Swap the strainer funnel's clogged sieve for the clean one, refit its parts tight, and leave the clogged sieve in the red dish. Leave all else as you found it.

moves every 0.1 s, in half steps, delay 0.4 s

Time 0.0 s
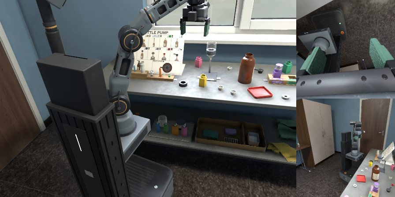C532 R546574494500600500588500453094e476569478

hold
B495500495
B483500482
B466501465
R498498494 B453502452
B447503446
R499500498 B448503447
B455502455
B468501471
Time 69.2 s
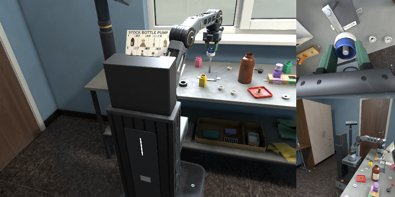C532 R587622567500600500584500446040e534578501

hold
R500504500
R500508500
R500508500
R500504500500500500520
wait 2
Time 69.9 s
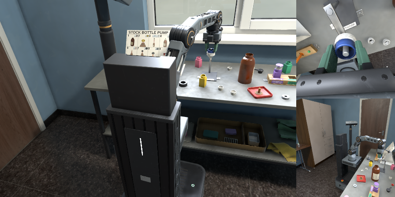C532 R587623567500600500586500449040e534578501

hold
hold
hold
hold
hold
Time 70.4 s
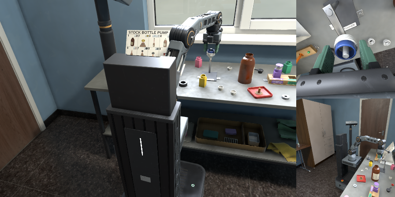C532 R587624567500600500586500449060e534578501

R500488500
R500474500500498500516
R496458499500492500500
R490450494500482500500
R474456488500472500500
R458470482500464500500
R449488478500462500500
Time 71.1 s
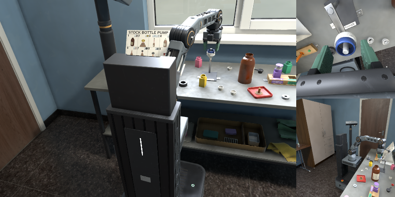C532 R587620567500600500587500450061e534578501

R448496475500462500500
R446504475500462500500
R446508477498462501500
R446514477498462501500
R448516477500462500500
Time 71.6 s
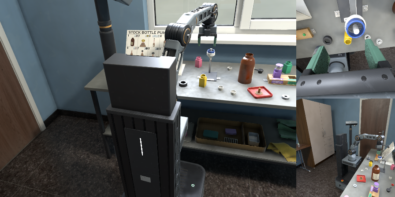C532 R578613563500600500597500476076e529574496

R448516475500462500500
R448518477500462500500
R448520477500462500500
R448522477500462500500
R451522478498462501500
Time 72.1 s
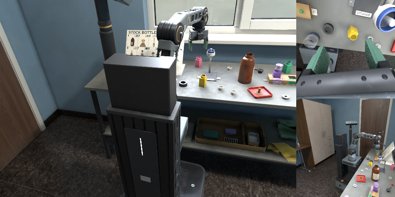C532 R563616557500600500599500511076e519568486

R451524478499460502500
R451526478501462502500
R450528476500462500500
R453528479500462500500
R453530479500462500500
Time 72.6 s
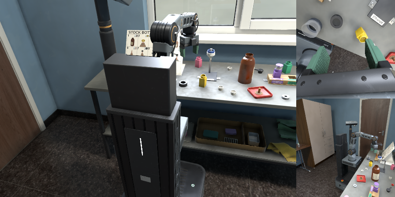C532 R550621551500600500590500544076e512565477

R453530479500462500500
R453532479498462501500
R457534480498462501500
R457536480500462500500
R460538482501462502500
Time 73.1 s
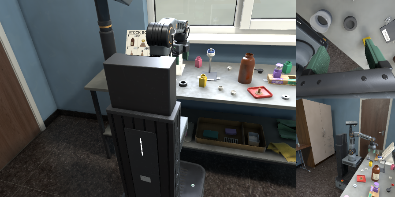C532 R537629546500600500569499573076e508565469

R460542484501462502500
R465546485500462500500
R472546487500464500500
R483540490500474500500
R490532494500486500500
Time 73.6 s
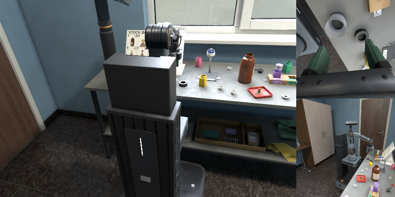C532 R526639541500600500539500592076e506565463

hold
R500504500
hold
hold
R500510500
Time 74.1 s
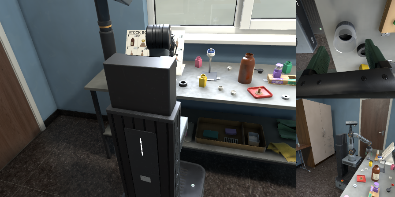C532 R520649539500600500517500599076e506565463

R500522500
R500540500
R500552500
R500560500
R500558500
R502546499
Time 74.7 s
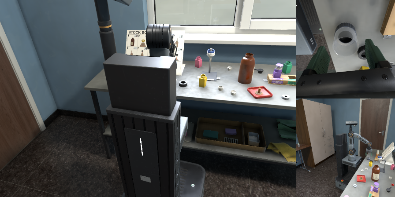C532 R520652539500600500517500598076e506565464

R500528500
R499514498
R500504500
hold
R500498500500500500460
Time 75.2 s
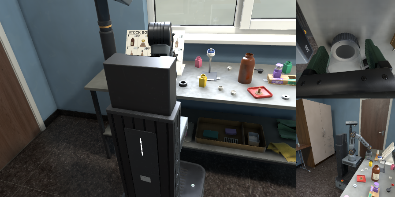C532 R520666539500600500517500598076e508565472

R500500500500500500460
R500500500500500500460
hold
R500498500500500500460
R500500500500500500460
R500500500500500500490
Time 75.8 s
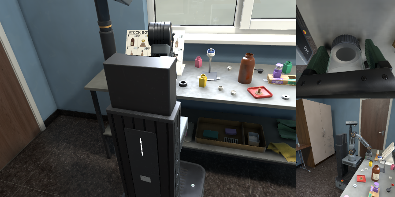C532 R520667539500600500517500598074e508565473

R500500500500500500490
R500498500500500500490
R500488500
R502474501
R505450503500494500500
R512430505498488501500
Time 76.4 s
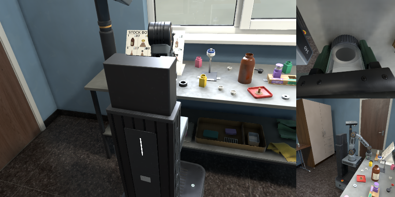C532 R520667539500600500517500598056e508565473

R526414512500480500500
R543410520500476500500
R559412526500474500500
R566416532498472501500
R571424533498472501500
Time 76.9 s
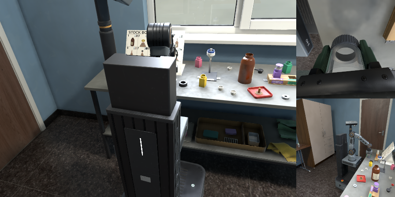C532 R522655540500600500512500599056e507565468

R576428536499474498500
R580434537499474498500
R583436538500474500500
R585442539500474500500
R587444539500474500500
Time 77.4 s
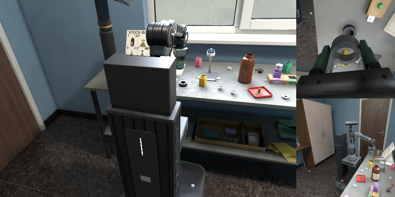C532 R538633546499600500487500599056e508565469

R589450540499474498500
R592456542499474498500
R592464544502472499500
R592474542502474499500
R582494536500478500500
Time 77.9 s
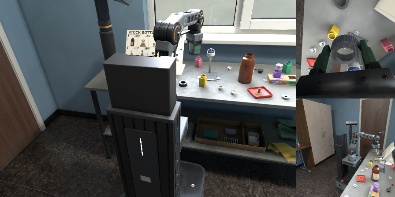C532 R561616556499600500464500593056e516567482

R566516530499482498500
R539538521499486498500
R515550508500492500500
R502544501500496500500
R500530500
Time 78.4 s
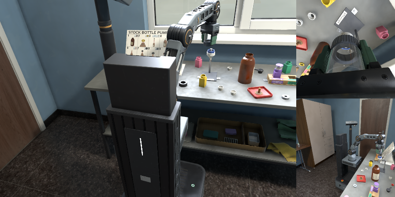C532 R583610565500600500444500583056e531576499

hold
R498504501
R500500500
hold
hold
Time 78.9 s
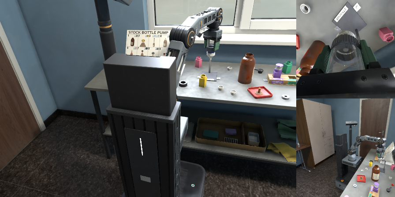C532 R587620567500600499439500579056e534578501

R500504500
R502508499
R502510499
R500512500
R500512500502506499500
R500510500502516499500
R500506500500536500500
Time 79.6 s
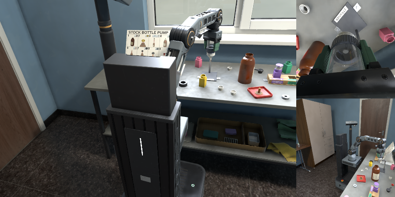C532 R587621567500600499439500579056e534578501

R500504500500558500500
R500504500500584500500
R500504500500604500500
R500504500500616500500
R500504500500618500500
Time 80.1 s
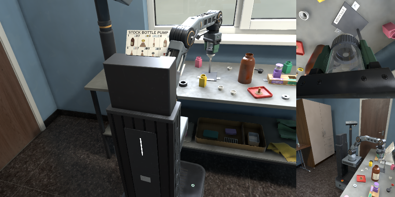C532 R587623567500600500455500589056e534578501

R500504500500616500500
R500504500500618500500
R500504500502618499500
R500504500502616499500
R500504500502618499500
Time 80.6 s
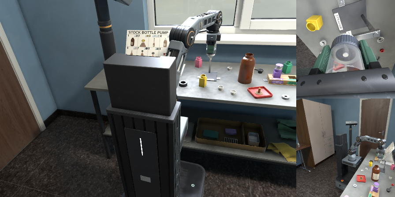C532 R587623567500600500546500589056e534578501

R500504500502618499500
R500504500502616499500
R500504500502616499500
R500504500500616500500
R500504500500616500500
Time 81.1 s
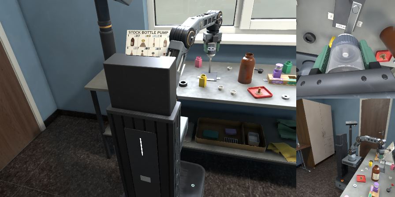C532 R587623567500600500600500505056e534578501

R500504500500616500500
R500504500500618500500
R500504500500618500500
R500504500500618500500
R500504500500616500500
